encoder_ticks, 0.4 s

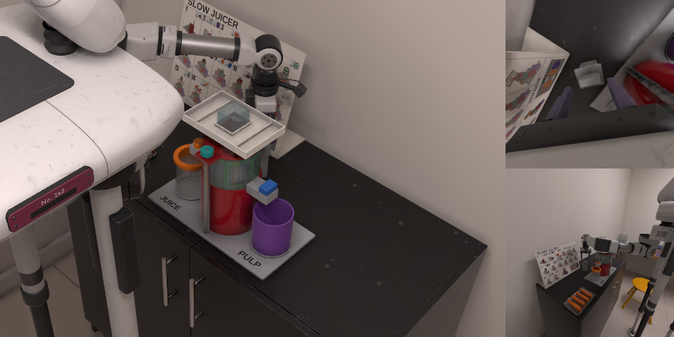R joints -58 99 96 102 82 83 0, 742 60 138, 0 0 -100, -69 -72 0, 64. Torso joints 670. Base. Camera -380 -844 1267, 58 48 -66, 67 -74 5
1392,3172,3135,3212,2986,2993,2051,64,670,0,0,2048

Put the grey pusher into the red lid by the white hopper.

1398,3149,3164,3210,3015,2968,2047,64,670,0,0,2048
